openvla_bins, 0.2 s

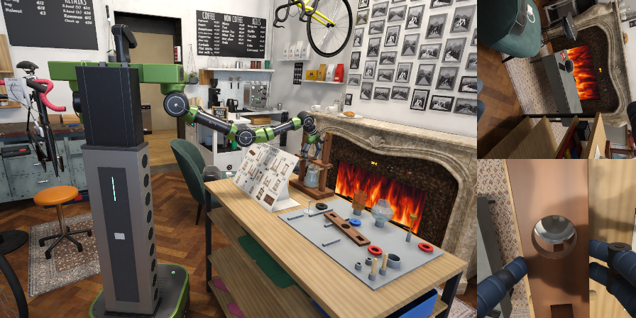R 415 -8 1564, -3 96 29, -87 12 -47, 50, tips 0 -33 145, 12 34 146, -12 34 146. L -693 -148 1945, 75 24 62, 55 -75 -38, 126, tips 0 75 145, 12 -74 147, -12 -74 147. Base. Camera 657, 2 -95 -31

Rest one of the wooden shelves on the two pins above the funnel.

128 130 129 128 128 128 72 128 128 128 128 128 128 128 128 128 128 128 128 128 128 128 255 128 128 128 128 128 128 128 128 128 128 128 128
